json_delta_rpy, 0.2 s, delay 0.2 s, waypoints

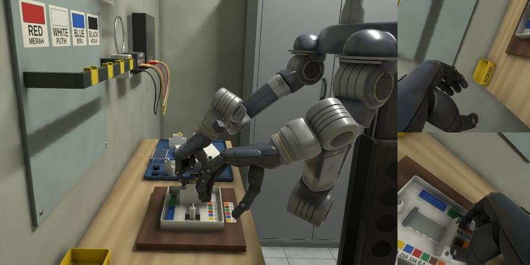R 473 105 102, -11 2 -99, 99 -2 -11, 25, tips 14 18 124, 15 70 125, 6 45 62, -10 42 56, -22 41 51. L 415 424 197, 42 27 -86, -84 48 -26, 46, tips 15 -16 124, 21 -77 125, 4 -78 125, -12 -78 122, -27 -80 109. Base. Camera 468 980 483, -1 -96 -26, -100 1 2

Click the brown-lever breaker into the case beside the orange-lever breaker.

{"right": {"position": {"x": -3.4, "y": 0.3, "z": -0.6}, "rotation": {"roll": -0.7, "pitch": -4.6, "yaw": 0.0}, "grip": 0.39, "thumb": {"thumb_x": 0.0, "thumb_y": -7.5, "thumb_z": 0.0}, "index": {"index_x": 0.0, "index_y": 12.3, "index_z": -0.1}, "middle": {"middle_x": 0.0, "middle_y": -1.0, "middle_z": 7.0}, "ring": {"ring_x": 0.0, "ring_y": -3.0, "ring_z": 3.0}, "little": {"little_x": 1.0, "little_y": -3.0, "little_z": 3.0}}, "left": {"position": {"x": 0.0, "y": -0.5, "z": 0.3}, "rotation": {"roll": -0.3, "pitch": 0.0, "yaw": 0.1}, "grip": 0.47, "thumb": {"thumb_x": 0.2, "thumb_y": 0.1, "thumb_z": 0.0}, "index": {"index_x": 0.0, "index_y": 0.6, "index_z": 0.4}, "middle": {"middle_x": 0.0, "middle_y": 0.5, "middle_z": 0.3}, "ring": {"ring_x": 0.0, "ring_y": -0.3, "ring_z": 0.0}, "little": {"little_x": 0.1, "little_y": 0.2, "little_z": 0.0}}, "base": {"forward": 0.0, "left": 0.2, "turn_left": 0.0}}
